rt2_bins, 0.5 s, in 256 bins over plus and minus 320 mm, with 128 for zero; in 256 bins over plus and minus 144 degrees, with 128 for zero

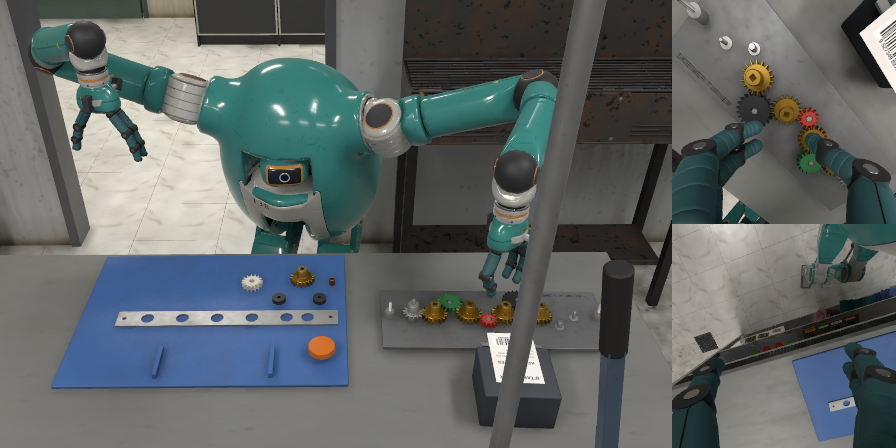R 300 -319 211, 0 0 -100, 0 100 0, 126, tips 0 -75 146, 12 74 147, -12 74 147. L 394 519 92, -1 3 -100, 85 -52 -2, 46, tips 0 32 145, 12 -31 147, -12 -32 147. Base. Camera 1438 471 902, -80 -21 -56, -25 97 0

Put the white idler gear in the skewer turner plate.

0 128 128 128 128 128 128 0 128 128 128 128 128 128 128 128 128 130 69 129 128 128 116 160 128 128 128 128 128 128 128 128 128 128 128 128
